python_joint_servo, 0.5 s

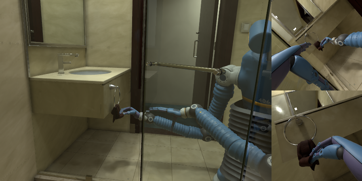R joints 19 14 41 108 29 -4 50, 646 -744 500, 100 -1 -7, 2 -86 52, 0, tips 11 31 144, 23 44 143, 6 48 144, -10 62 137. L joints 85 0 -89 112 4 -56 59, 507 -431 506, 26 -49 -84, -39 74 -55, 116, tips 15 27 139, 27 -161 111, 4 -173 117, -18 -163 112. Torso joints 31. Camera 1355 408 976, -57 -79 -21, -81 58 2
right.servo_j([0.324, 0.237, 0.711, 1.892, 0.513, -0.076, 0.876])
right.gripper.move(0.000)
right.move_thumb(0.011, 0.031, 0.144)
right.move_index(0.023, 0.044, 0.143)
right.move_middle(0.006, 0.048, 0.144)
right.move_ring(-0.010, 0.062, 0.137)
left.servo_j([1.491, 0.002, -1.557, 1.956, 0.069, -0.970, 1.034])
left.gripper.move(0.116)
left.move_thumb(0.015, 0.027, 0.139)
left.move_index(0.027, -0.161, 0.111)
left.move_middle(0.004, -0.173, 0.117)
left.move_ring(-0.018, -0.163, 0.112)
torso.move(0.031)

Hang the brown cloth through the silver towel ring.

right.servo_j([0.324, 0.225, 0.713, 1.894, 0.516, -0.084, 0.880])
right.move_thumb(0.016, 0.053, 0.142)
right.move_index(0.020, 0.033, 0.137)
right.move_middle(0.006, 0.039, 0.139)
left.move_index(0.027, -0.160, 0.112)
left.move_ring(-0.018, -0.162, 0.112)
